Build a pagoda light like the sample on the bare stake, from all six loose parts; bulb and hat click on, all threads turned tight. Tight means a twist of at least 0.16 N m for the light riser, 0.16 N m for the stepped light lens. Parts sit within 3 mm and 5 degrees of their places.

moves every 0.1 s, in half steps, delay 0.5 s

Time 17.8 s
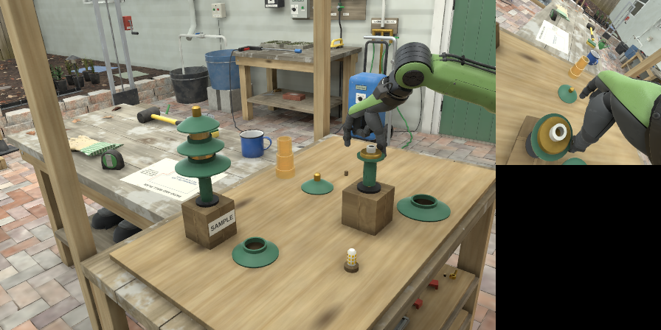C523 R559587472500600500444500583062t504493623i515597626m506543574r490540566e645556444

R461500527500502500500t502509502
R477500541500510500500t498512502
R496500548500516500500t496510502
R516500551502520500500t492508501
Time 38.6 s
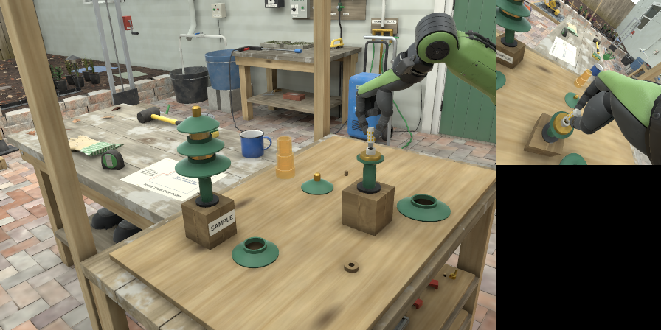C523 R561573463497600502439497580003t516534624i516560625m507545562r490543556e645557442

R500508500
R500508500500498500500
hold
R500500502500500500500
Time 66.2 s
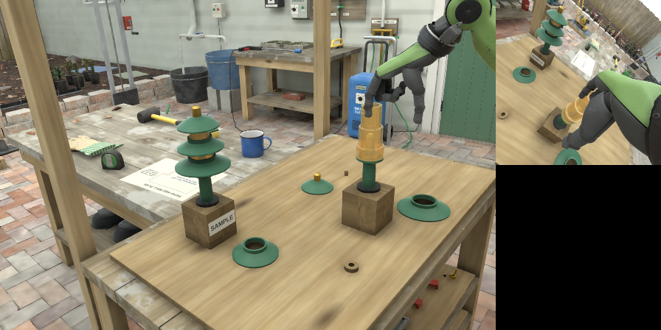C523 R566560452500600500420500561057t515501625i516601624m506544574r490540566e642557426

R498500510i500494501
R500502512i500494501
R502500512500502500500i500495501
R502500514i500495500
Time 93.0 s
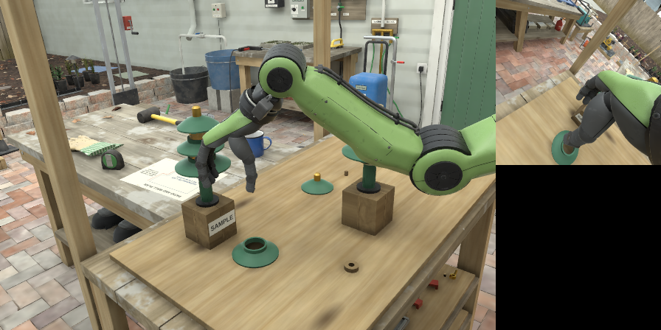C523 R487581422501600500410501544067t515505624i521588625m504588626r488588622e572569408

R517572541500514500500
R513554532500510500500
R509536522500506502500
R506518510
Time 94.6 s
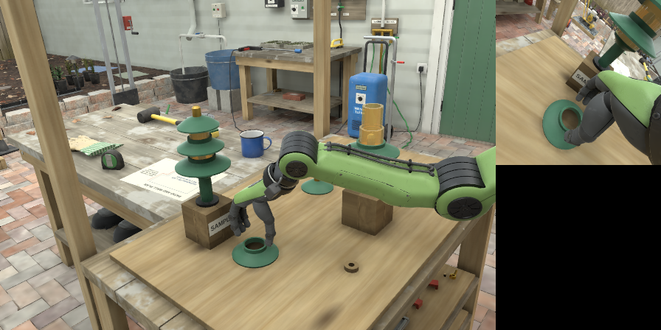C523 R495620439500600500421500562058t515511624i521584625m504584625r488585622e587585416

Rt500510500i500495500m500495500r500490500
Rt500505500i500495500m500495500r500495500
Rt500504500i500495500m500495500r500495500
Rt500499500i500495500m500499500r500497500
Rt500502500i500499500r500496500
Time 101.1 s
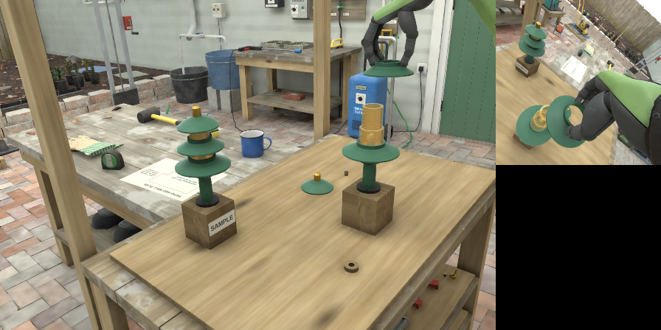C523 R567538468500600500418500558045t515517624i521577625m504578625r488572622e634540431

R473534479500494500500
R463552473500492500500
R461558473500492500500
R475554481500494500500
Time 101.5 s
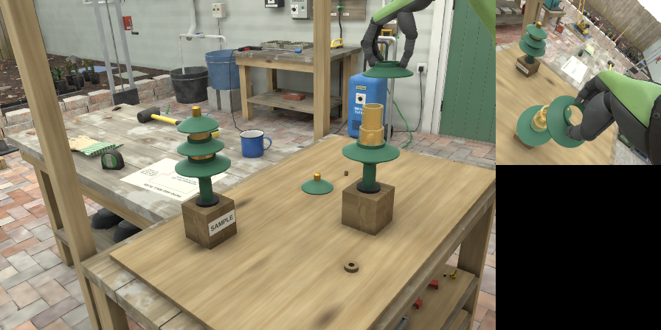C523 R568537468500600500418500558045t515517624i521577625m504578625r488572622e634540431

R490542492
R498524498
hold
hold
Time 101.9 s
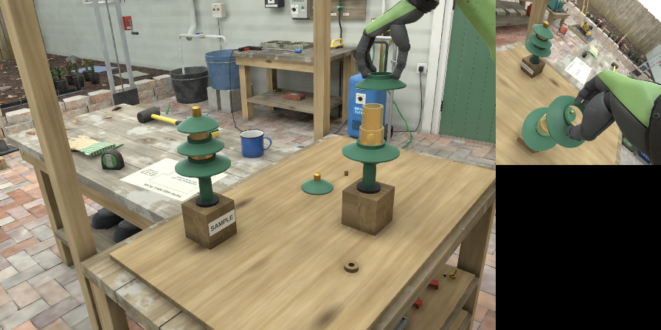C523 R562546464500600500416500554045t515517624i521577625m504578625r488572622e632546427

hold
hold
hold
R502496502
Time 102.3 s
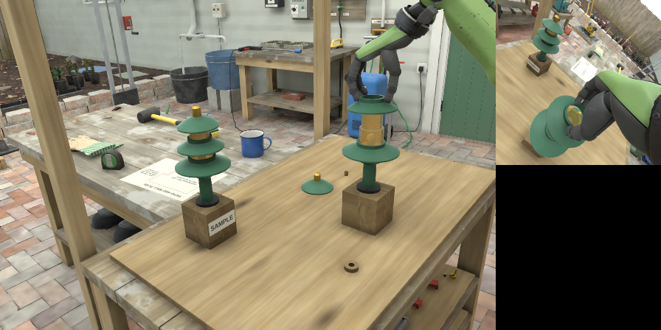C523 R559554463500600500415500553045t515517624i521577625m504578625r488572622e632550426

hold
hold
R500500500500500500500
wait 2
R502504498504496500500
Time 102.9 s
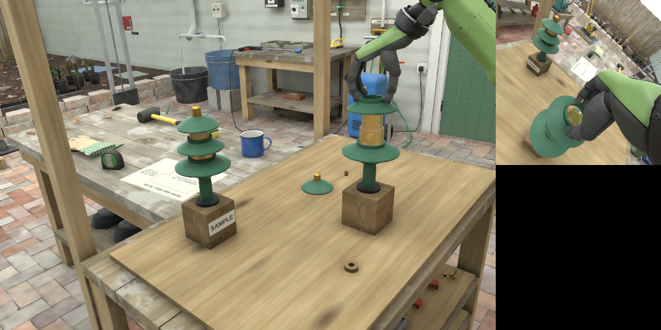C523 R560553463500600500415500553045t515517624i521577625m504578625r488572622e632550426

R502508496506492498500
R502508496508490498500
R500508496506490498500
R500510498504494498500
R500508498
R502508500
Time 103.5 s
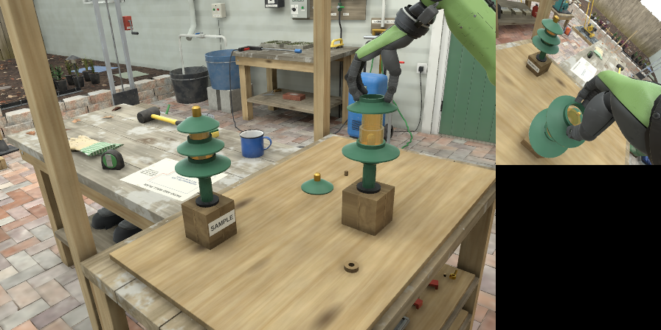C523 R560554463501600502413499550045t515517624i521577625m504578625r488572622e633551426

R500510500
R500510500
R500510498
R500510498
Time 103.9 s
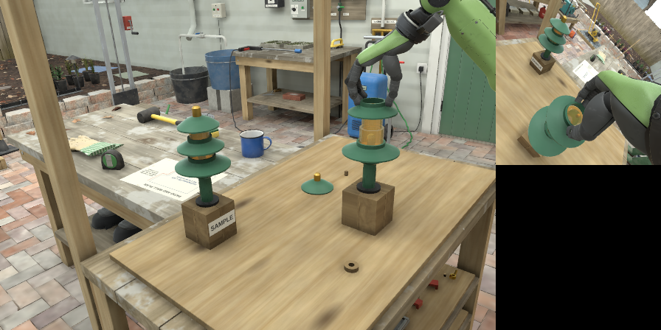C523 R560556462501600506411499546045t515517624i521577625m504578625r488572622e633553426

R500510500
R500510500
R500510500
R500510500
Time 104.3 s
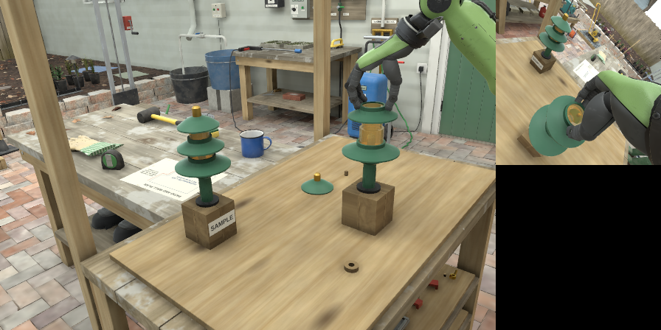C523 R560558462501600506411499546045t515517624i521577625m504578625r488572622e633555425

R500510500
R500510500
R500510500
R500510500
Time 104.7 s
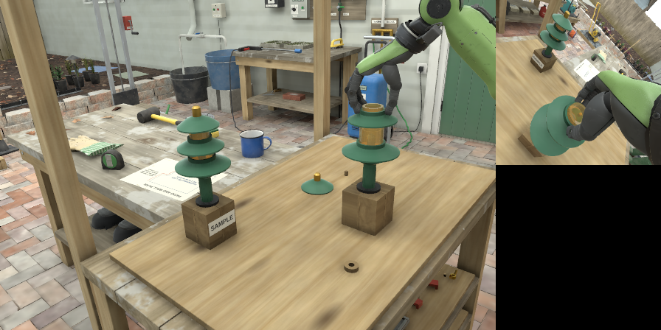C523 R560560462501600506411499546045t515517624i521577625m504578625r488572622e634557425

R502508498
R502508498
R500510500
R500512500
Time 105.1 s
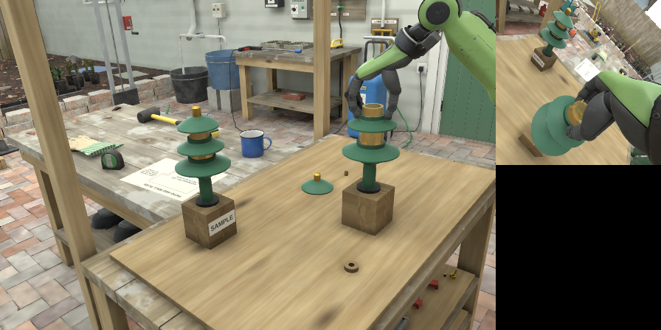C523 R560563462501600506411499546045t515517624i521577625m504578625r488572622e634558425

R500510500
R500504500500500502500
Rt502517497i500489498m500494499
R500500500500500500500
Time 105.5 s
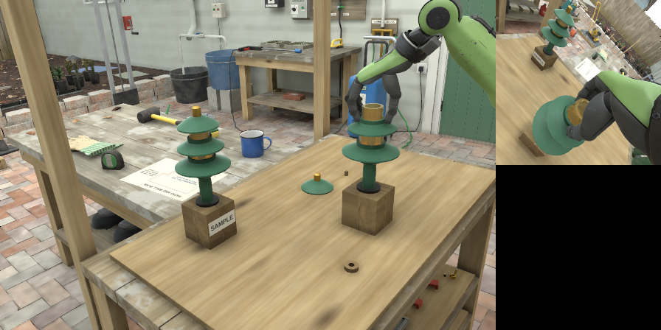C523 R560565462501600506411498546045t515517624i521577625m504578625r488572622e635560425

hold
Rt502513498i500492499m500496499
Rt500504500i500497500m500499500
Rt500499500i500501500m500501500r500501500
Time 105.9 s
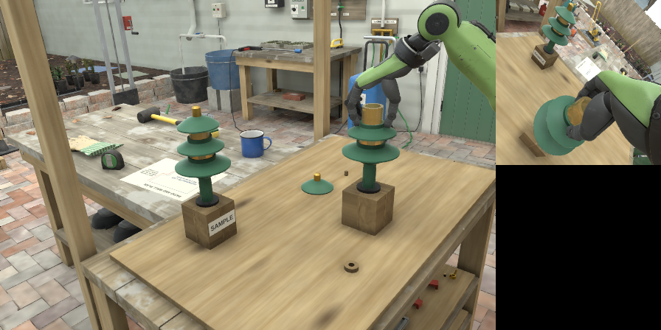C523 R560566462501600506411498546045t515517624i521577625m504578625r488572622e635561425

Rt499498500i500502500m500502500r500503500
Rt500497500i500503500m500504500r500504500
Rt500496500i500504500m500505500r500505500
Rt500497500m500503500
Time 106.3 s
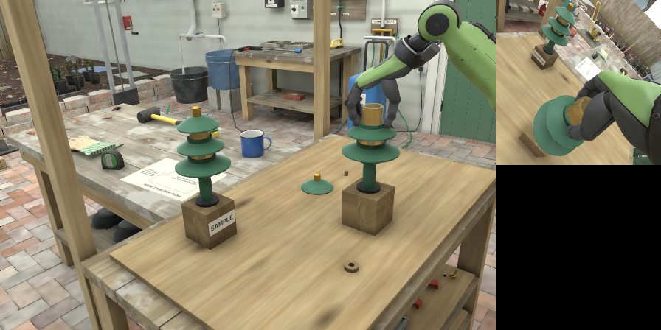C523 R560567462501600506411498546046t516517624i522578625m504578625r488572622e635561425

Rt500497500i499501500m500501500r500507500
Rt500499500
hold
hold
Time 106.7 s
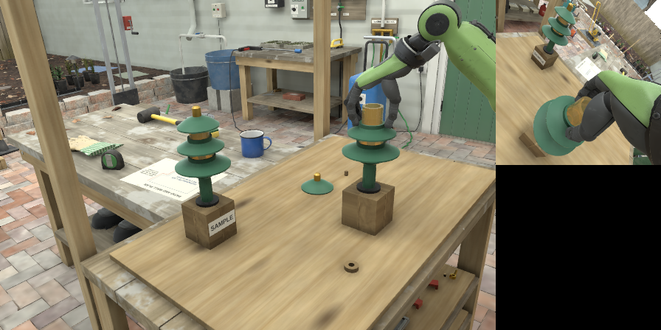C523 R560566462501600506411498546052t515514624i522581625m504581625r488576622e635561425

R500476500t500497500i500503500m500503500r500503500
R500450498t500505500i500496500m500496500r500496500
R500430496t500507500i500492500m500492500r500492500
R498426488498498500500t500506500i500497500m500498500r500494500
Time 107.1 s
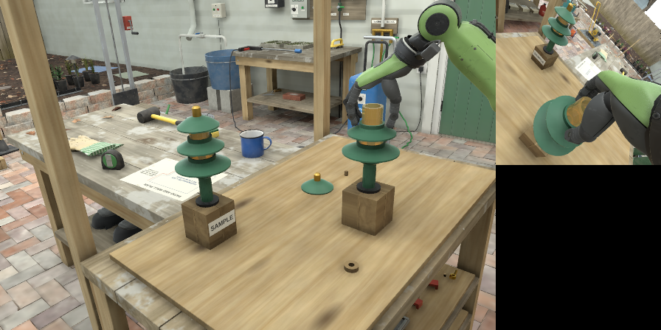C523 R560566462501600506411498546056t515511624i521582625m504583625r488583622e635561425

R491426470496498500500t500502500i500498500m500498500
R486436452492498502500t500504500i500495500m500495500r500495500
R486450452492498502500i500495500m500495500
R491466464t500504500i500495500m500495500
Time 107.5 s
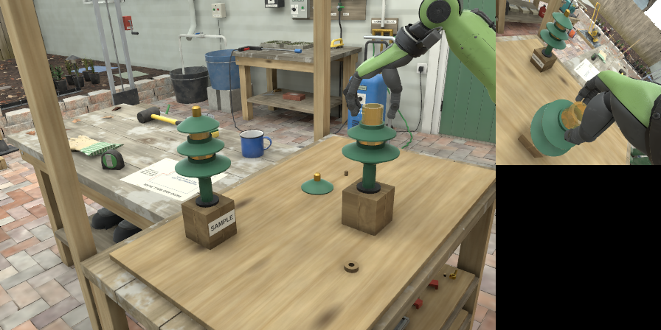C523 R560555462501600506411498546047t515516625i521577626m504578625r488578622e633555425

R495482480498498500500m500499500
Rt500509498i500495499m500497499
Rt500502500i500498500m500499500
Rt500508498i500495499m500497499
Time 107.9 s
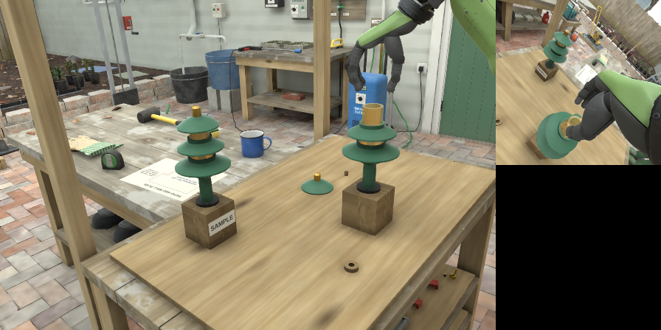C523 R557543453500600501410500545039t515519625i521573626m504574625r488573622e629544423

Rt500497500i500502500m500499500
Rt500498500i500502500
B503500497
Rt500498501 B513500486
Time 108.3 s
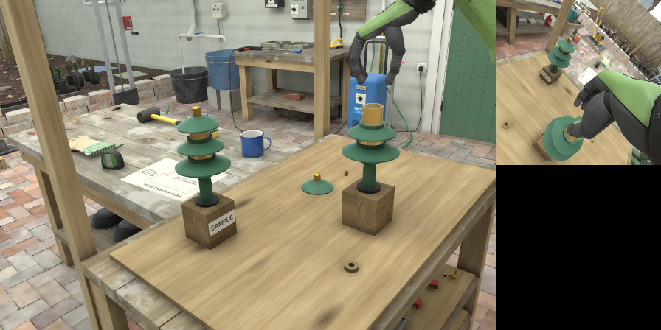C523 R557541451500600500410500544031t515525624i521570625m504572625r488572622e628542421

B526499471
R496506506 B539498456
B549498446
R498504506 B556497440
R500500502 B561496434
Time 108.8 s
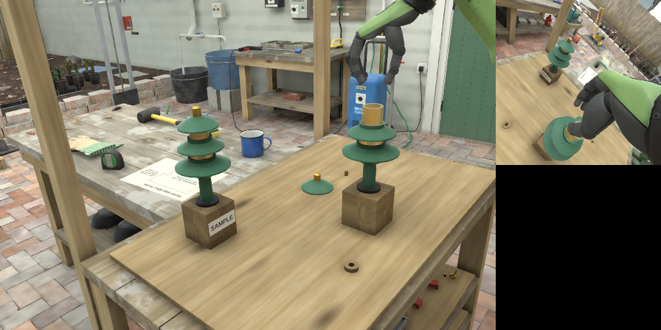C523 R557541452500600500410500544033t515523624i521571625m504571625r488572622e628542423

B561496433
B558497438
B553497444
B545498452
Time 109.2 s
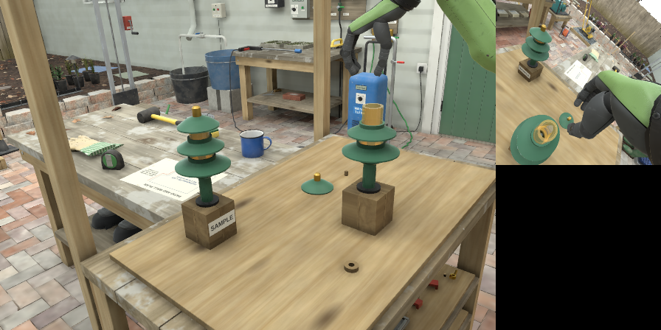C523 R558542485500600500419500558034t515522624i521571625m504571625r488572622e624543443

B533499465
R502496496 B519499480
hold
R500494492
